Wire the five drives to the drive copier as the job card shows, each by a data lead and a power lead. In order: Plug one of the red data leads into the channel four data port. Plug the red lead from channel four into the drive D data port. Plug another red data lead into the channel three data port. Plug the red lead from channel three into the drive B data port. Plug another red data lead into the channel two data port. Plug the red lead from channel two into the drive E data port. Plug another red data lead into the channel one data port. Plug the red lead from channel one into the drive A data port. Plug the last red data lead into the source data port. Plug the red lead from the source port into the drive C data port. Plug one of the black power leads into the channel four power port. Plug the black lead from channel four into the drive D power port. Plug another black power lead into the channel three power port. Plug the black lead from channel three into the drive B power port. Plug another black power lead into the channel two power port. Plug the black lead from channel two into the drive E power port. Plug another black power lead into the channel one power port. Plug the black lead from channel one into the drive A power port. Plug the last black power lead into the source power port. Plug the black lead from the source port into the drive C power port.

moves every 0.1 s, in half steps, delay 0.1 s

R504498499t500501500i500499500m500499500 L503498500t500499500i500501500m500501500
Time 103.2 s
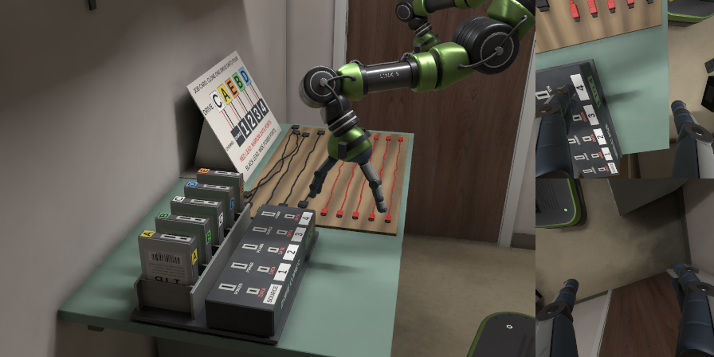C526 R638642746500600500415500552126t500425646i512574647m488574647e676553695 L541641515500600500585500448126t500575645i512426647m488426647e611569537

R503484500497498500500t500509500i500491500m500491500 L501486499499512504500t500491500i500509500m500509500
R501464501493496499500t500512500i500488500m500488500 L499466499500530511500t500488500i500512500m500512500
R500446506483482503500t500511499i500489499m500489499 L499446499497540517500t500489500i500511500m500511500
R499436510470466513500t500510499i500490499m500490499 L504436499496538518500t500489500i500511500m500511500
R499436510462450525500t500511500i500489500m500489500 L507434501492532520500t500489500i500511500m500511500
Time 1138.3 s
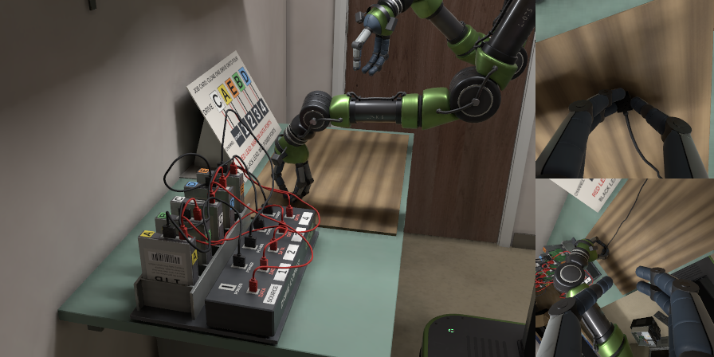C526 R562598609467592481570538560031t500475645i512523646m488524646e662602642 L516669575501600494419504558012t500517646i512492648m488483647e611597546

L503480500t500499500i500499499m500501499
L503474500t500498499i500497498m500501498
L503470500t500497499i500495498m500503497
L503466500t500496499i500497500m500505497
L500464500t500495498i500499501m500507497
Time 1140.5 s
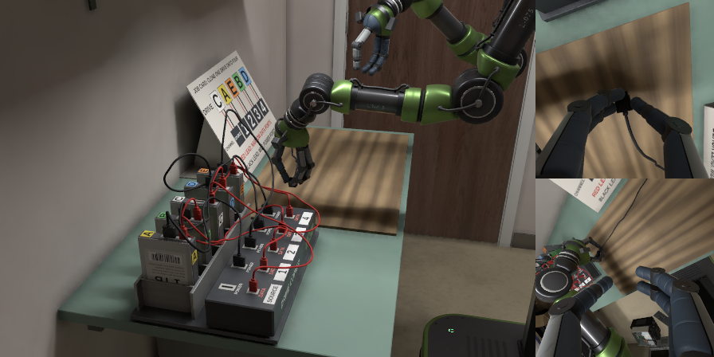C526 R562598609467592481570538560031t500475645i512523646m488524646e662602642 L516659575501600494419504558013t500516645i512491647m488482646e613598546

L507422504503502500500
L521394518516502498500
L541390532530504498500
L561400549544508495500
L576410560554512496500
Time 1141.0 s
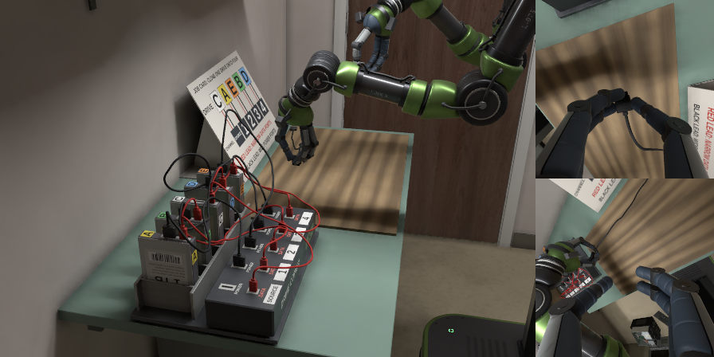C526 R562598609467592481570538560031t500475645i512523646m488524646e662602642 L519643579501600504420498560013t500516645i512491647m488482646e615598545

R501500499 L584418568559514496500
L589424569562514496500
L594428569562514496500
L596430568562514496500
R503498500 L594430564562512496500
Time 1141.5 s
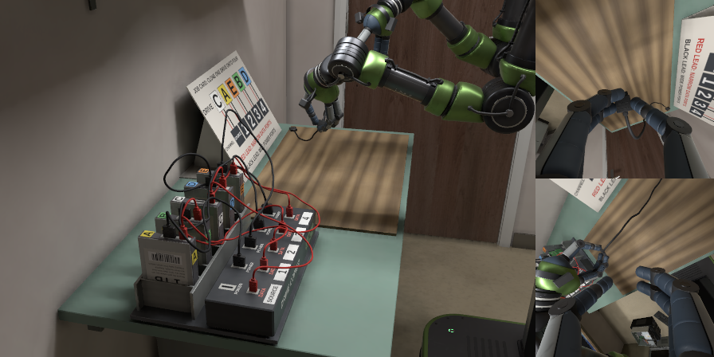C526 R562598609467592481570538560031t500475645i512523646m488524646e662602642 L538625595506588546426473561013t500516645i512491647m488482647e630602540

L588432558561512495500
L578440548552510495500
L566450539542508494500
L543468525527504495500
L523482514
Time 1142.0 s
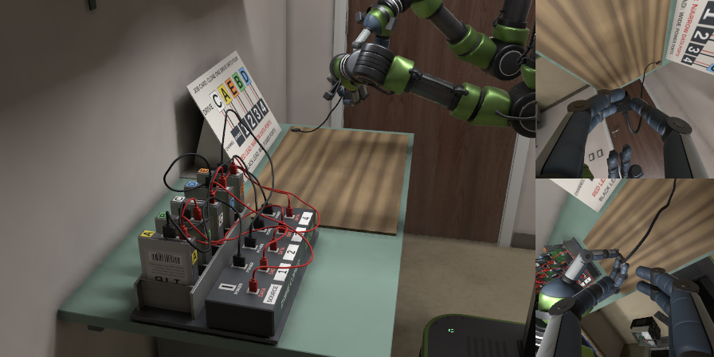C526 R562598609467592481570538560031t500475645i512523646m488524646e662602642 L553613605512568572428456554013t500516645i512491647m488482647e641603538

hold
L504498501
hold
hold
hold
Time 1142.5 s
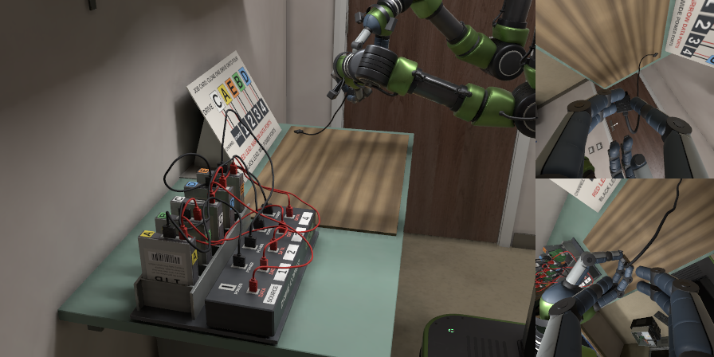C526 R562598609467592481570538560031t500475645i512523646m488524646e662602642 L554613605512566574428455553013t500516645i512491647m488482647e642603538

hold
L503500500
hold
hold
hold
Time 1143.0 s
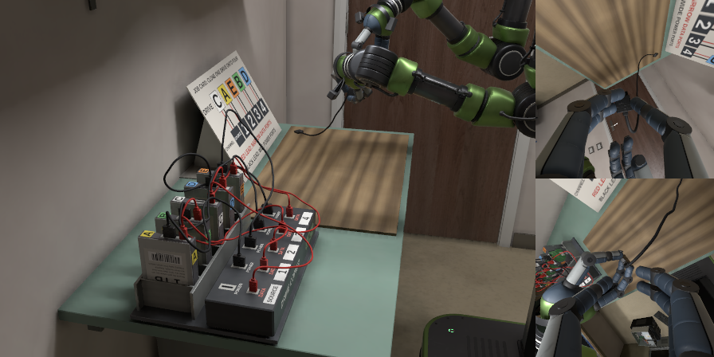C526 R562598609467592481570538560031t500475645i512523646m488524646e662602642 L554613605512566574428455553013t500516645i512491647m488482647e642603538

hold
hold
hold
hold
hold
hold
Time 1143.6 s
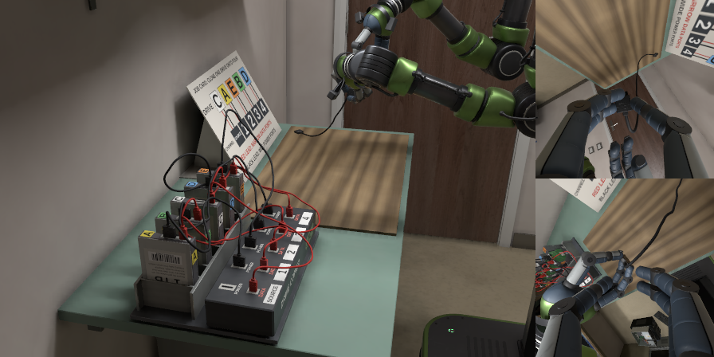C526 R562598609467592481570538560031t500475645i512523646m488524646e662602642 L554613605512566574428455553013t500516645i512491647m488482647e642603538

hold
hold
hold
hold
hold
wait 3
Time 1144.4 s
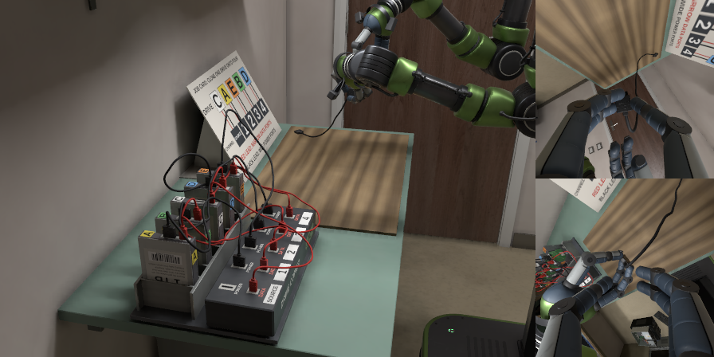C526 R562598609467592481570538560031t500475645i512523646m488524646e662602642 L554613605512566574428455553013t500516645i512491647m488482647e642603538

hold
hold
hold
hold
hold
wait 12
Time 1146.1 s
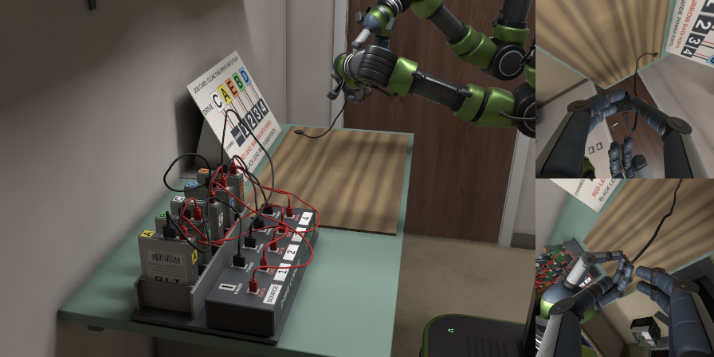C526 R562598609467592481570538560031t500475645i512523646m488524646e662602642 L554613605512566574428455553013t500516645i512491647m488482647e642603538

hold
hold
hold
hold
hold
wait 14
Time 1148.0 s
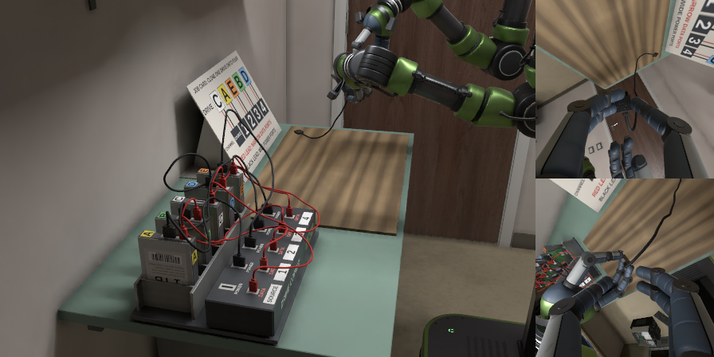C526 R562598609467592481570538560031t500475645i512523646m488524646e662602642 L554613605512566574428455553013t500516645i512491647m488482647e642603538

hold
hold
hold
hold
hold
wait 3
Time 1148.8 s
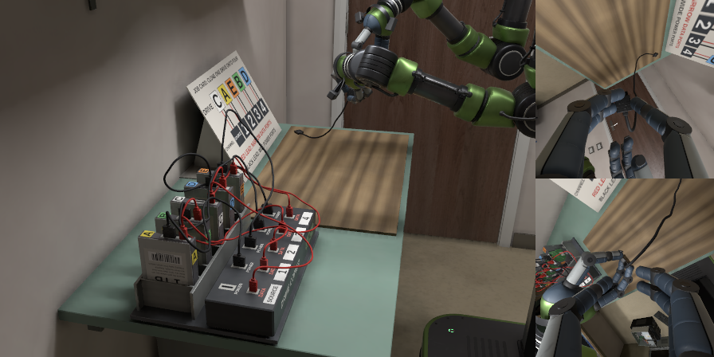C526 R562598609467592481570538560031t500475645i512523646m488524646e662602642 L554613605512566574428455553013t500516645i512491647m488482647e642603538

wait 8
R496520496
R489542494
R484560493
R483564492499500499500
R486556492
R489544494
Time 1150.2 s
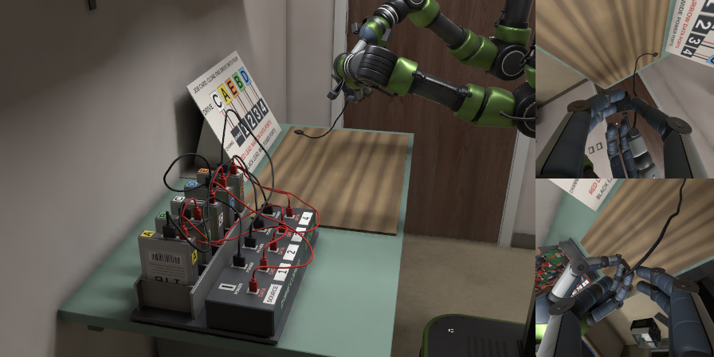C526 R559606608467593481570537560031t500475645i512523646m488524646e664603642 L554613605512566574428455553013t500516645i512491647m488482647e642603538

R494528497
R496516499
R499508499
hold
hold
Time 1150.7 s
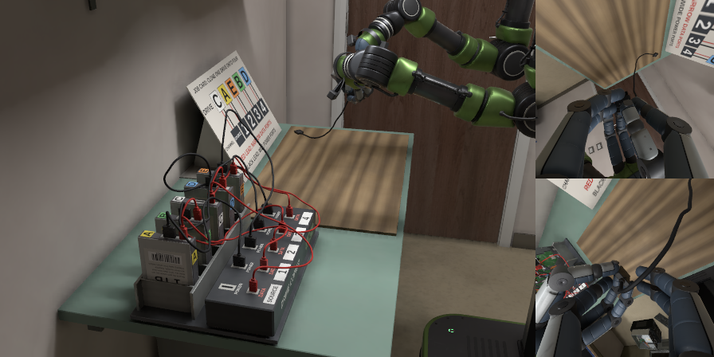C526 R557612607468593480571537560031t500475645i512523646m488524646e665603643 L554613605512566574428455553013t500516645i512491647m488482647e642603538

hold
Rt500519499i500482498
Rt500528494i500473489
Rt500526493i500474488
Rt500520491i500481488
Rt500529484i500476485
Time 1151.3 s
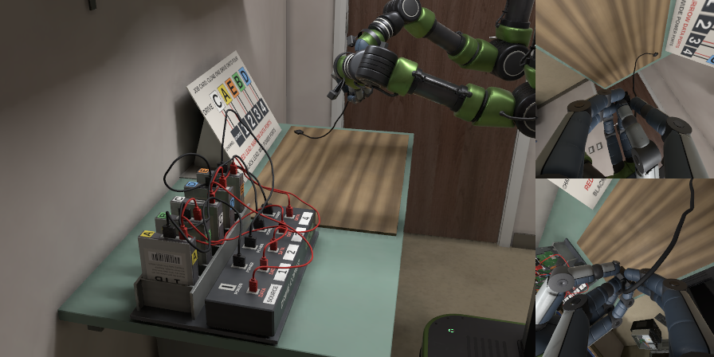C526 R557612607468593480571537560007t500492644i512508642m488524646e665603643 L554613606513566574428455553013t500516645i512491647m488482647e642603538

Rt500530482 L501498499501500501500t500499500i500501499m500502499
Rt500527483i500474483 Lt500499501m500504500
Rt500523485i500471482 Lm500505499
Rt500522486 L501500501m500506499
Lm500508498
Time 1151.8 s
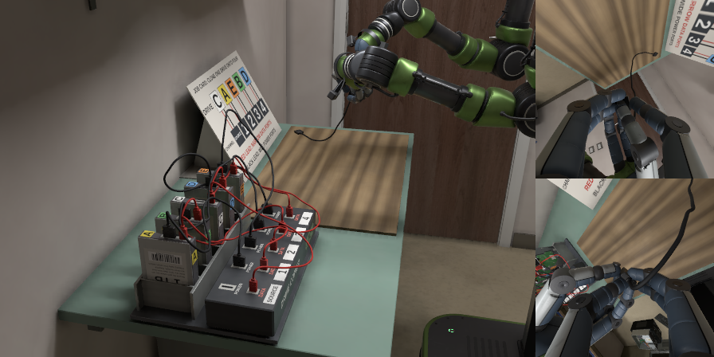C526 R557612607468593480571537560003t500498642i512512643m488524646e665603643 L554613605512566574428454553011t500515646i512492646m488482647e643603537

Lt500501499m500509497
L501498501500500500500m500509497
Lm500509496
Lm500509496
L500498500t500507500i500486500m500493500
L500496497t500515500i500477500m500483500
L497498489t500522500i500471500m500472499
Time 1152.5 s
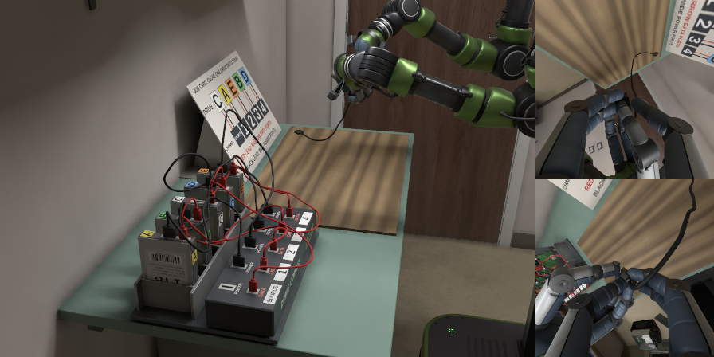C526 R557612607468593480571537560003t500498642i512512643m488524646e665603643 L554613605512566574428454553026t500523645i512482646m488478646e642603538

L494500480t500521500i500476500m500475499
L491502475i500485500m500486500
L490502470m500496500
L488502469m500501501
L488502469
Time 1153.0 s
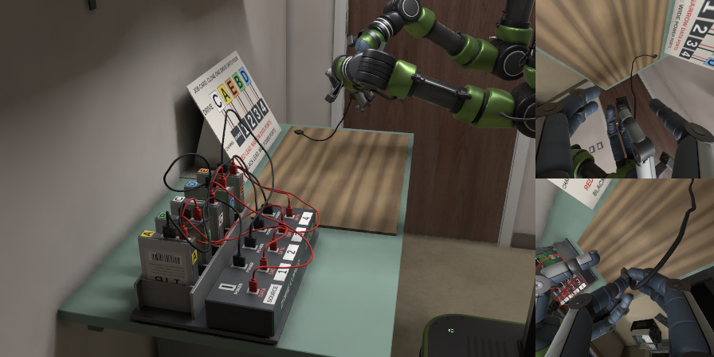C526 R557612607468593480571537560003t500498642i512512643m488524646e665603643 L552613601512566574428454552069t500543645i512458646m488456646e642603538

L488502469
L488502469m500501500
L491502475
hold
hold
